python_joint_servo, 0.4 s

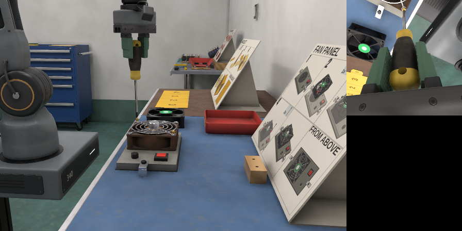R joints -11 -17 118 1 80 62, 335 56 238, -1 1 -100, -78 -63 0, 31. Torso joints 398. Base. Camera 503 -768 288, -8 97 -25, 100 9 1
arm.servo_j([-0.191, -0.296, 2.052, 0.012, 1.391, 1.083])
arm.gripper.move(0.031)
torso.move(0.398)
base.move(0.000, 0.000, 0.000)

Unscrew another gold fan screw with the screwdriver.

arm.servo_j([-0.190, -0.295, 2.050, 0.014, 1.392, 1.224])
arm.gripper.move(0.022)
